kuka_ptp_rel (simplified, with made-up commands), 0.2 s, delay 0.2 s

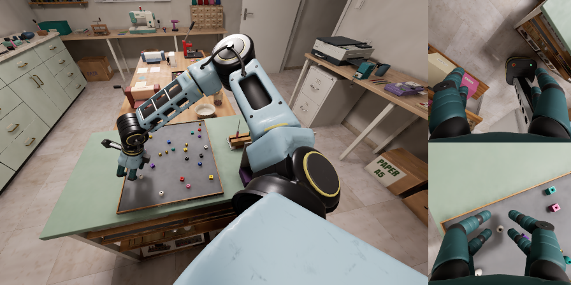R joints -63 139 47 109 -92 43 -50, 524 -151 59, 33 17 -93, 45 -89 0, 28, tips 19 -22 131, 19 22 131, -19 22 131, -19 -22 131. L joints 124 71 -97 109 -71 110 -49, 402 319 269, 0 0 -100, 0 -100 0, 112, tips 19 66 131, 19 -66 131, -19 -66 131, -19 66 131. Torso joints 649. Base. Head -54 46. Camera 100 -65 530, 40 -57 -72, -81 -58 0

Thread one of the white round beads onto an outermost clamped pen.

R: PTP_REL {A1 -0.60, A2 0.42, A3 -0.36, A4 -0.24, A5 -0.89, A6 -0.61, A7 0.43}
R: GRIP(28.0)
